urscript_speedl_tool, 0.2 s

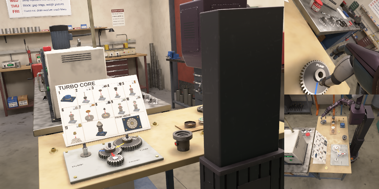R 345 365 1504, -3 100 8, -68 -8 73, 64, tips 12 1 104, 20 78 105, 5 77 105, -8 34 56, -18 33 50. Base. Camera 475, -2 22 97, 100 8 0

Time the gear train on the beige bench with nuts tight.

speedl(in_tool([-0.088, 0.030, 0.115, 0.26, 0.11, 0.74]), a=5)
rq_move(54)
set_thumb([0.000, 0.000, 0.000])
set_index([0.000, 0.000, 0.000])
set_middle([0.000, 0.000, 0.000])
set_ring([0.000, 0.000, 0.000])
set_little([0.000, 0.000, 0.000])
set_base([0.000, 0.000, 0.00])
